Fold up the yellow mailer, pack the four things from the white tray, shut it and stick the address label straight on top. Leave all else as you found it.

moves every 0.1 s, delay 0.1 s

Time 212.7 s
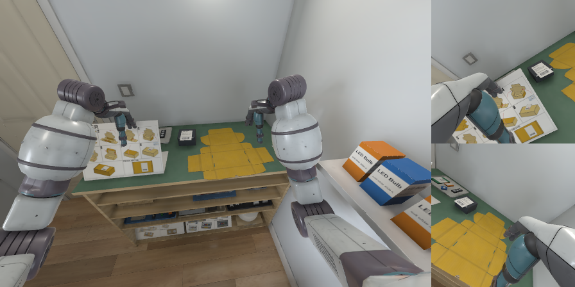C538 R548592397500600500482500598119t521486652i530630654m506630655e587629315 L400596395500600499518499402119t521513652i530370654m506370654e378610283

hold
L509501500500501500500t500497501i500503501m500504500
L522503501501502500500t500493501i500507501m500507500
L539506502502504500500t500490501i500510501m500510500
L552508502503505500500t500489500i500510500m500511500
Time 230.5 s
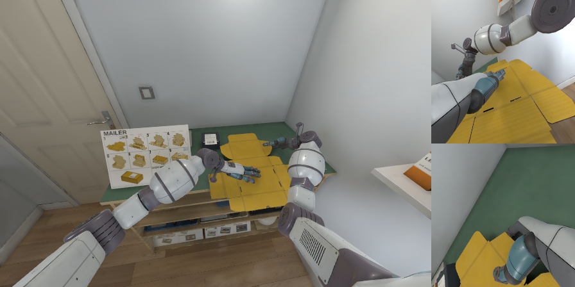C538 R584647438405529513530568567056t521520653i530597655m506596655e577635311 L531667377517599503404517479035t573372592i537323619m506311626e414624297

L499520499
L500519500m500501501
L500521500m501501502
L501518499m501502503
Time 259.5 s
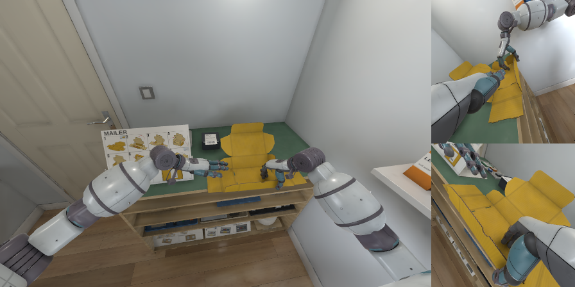C538 R576655374504600493449508586067t521514654i530602655m506601654e637631260 L488647368516598508410518460035t573372591i537323619m506310626e377615277

hold
Ri500501499
R500503500 L500500500
hold
R500504500t500501499
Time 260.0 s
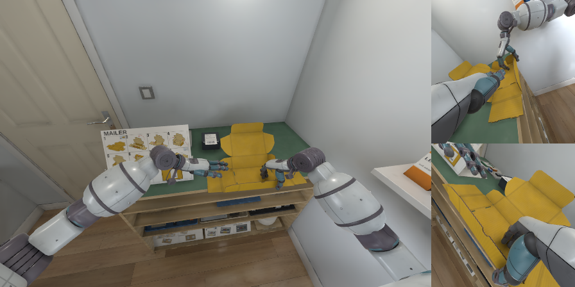C538 R575655374504600493449508586067t521514654i530602654m506601654e637631259 L488647367516598507410517460035t573372591i537323619m506310626e377615277

Ri501500500
R500505500i501500501
Rt499500500
Ri500500501
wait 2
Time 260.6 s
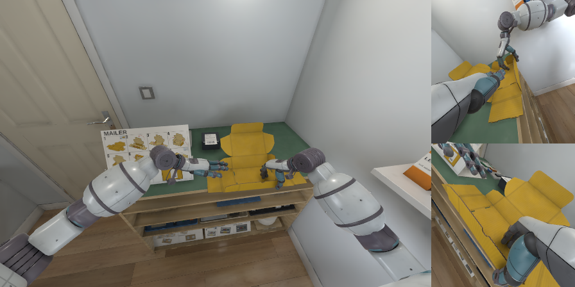C538 R575655374504600494450507586066t521514653i530601655m506601654e637631259 L488647367516598507410517460035t573372591i537323619m506310626e377615277

Lt501501501i500501502
Lt518516510i498509510m500506505
Lt527549532i496520520m500520517
Lt508585551i494538528m499534522
Lt459607553i494538524m499546521
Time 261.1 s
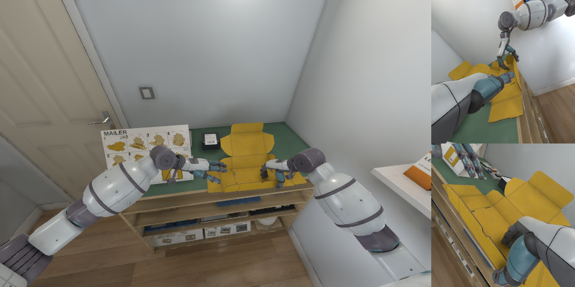C538 R575655374504600494449507586066t521514653i530601655m506601654e637631259 L488647367516598507410517460060t598418622i533344640m506331643e377615277

Lt431591531m500537511
Lt439558508m500523504
Lt471527497i500503501m500509501
Rt500501501 Lt492512497
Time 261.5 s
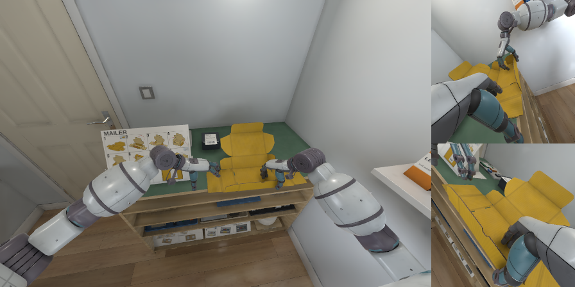C538 R575655374504600494449507586066t521514653i530601655m506601654e637631259 L488647367516598507410517460119t528509653i530370653m506369654e377615277

Lt494505498
Lt494502499
hold
hold
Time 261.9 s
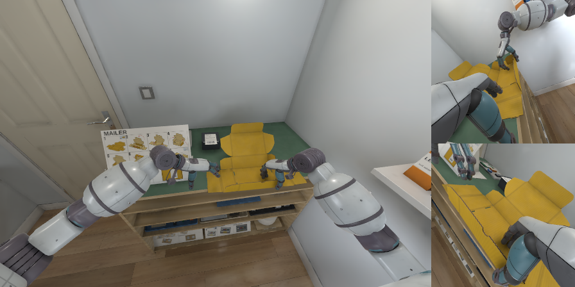C538 R575655374504600494449507586066t521515654i530601655m506601654e637631259 L488647367516598507410517460119t522514652i530370653m506370654e377615277

Rt500501500
hold
hold
hold
Rt500501499
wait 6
Rt500499500
hold
hold
hold
hold
hold
Ri501501500
Rt500500501
hold
hold
hold
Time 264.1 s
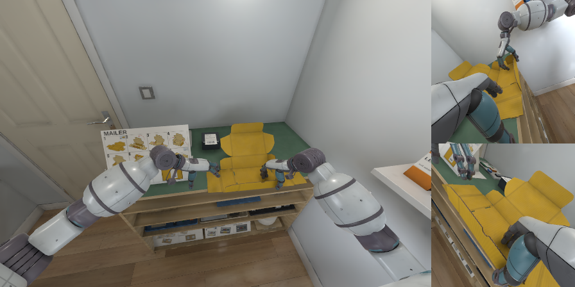C538 R575655374504600494450507586067t521514654i530601655m506601654e637631259 L488647367516598507410517460119t522514652i530370653m506370654e377615277

Ri500500501
hold
Rt500501500
hold
Rt500502499
hold
Ri500501500 L501500501500498499500t500492501i500506501m500503500
L504500503499494497500t500489501i500510501m500507500
Rt499500500 L506500506497489495500t500487501i500511501m500510500
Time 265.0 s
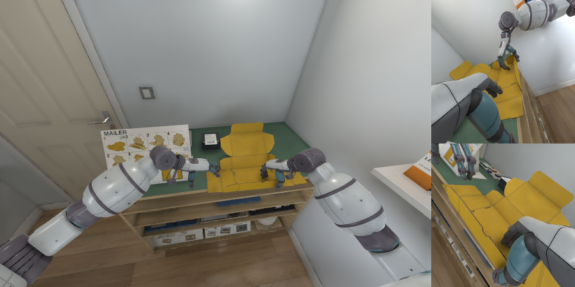C538 R575655374504600494449507586065t522516653i530601655m506601654e637631259 L489647368517598507412519456111t522507653i530377654m506373654e377615277

L508499509496484492500t500489500i500510500m500510500
L509498510495481491500t499489500i500510500m500510500
L510498511495479490500t499489500i500511500m500511500
L510498512495477489500t500489500i500511500m500511500
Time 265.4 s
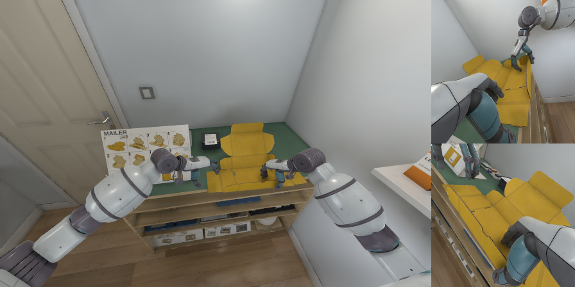C538 R575655374504600494449507586065t521515653i530601655m506601654e637631259 L493646372527596506429524434084t521493653i530390655m506387654e380621274

Rt500499500 L509499512495477489500t500489500i500511500m500511500
L508499512495477489500t500496500i500505500m500511500
Rt500499501i501501500 L508498512496477489500t500497500i500505500m500506500
L508499512496476489500t500498500i500504500m500505500
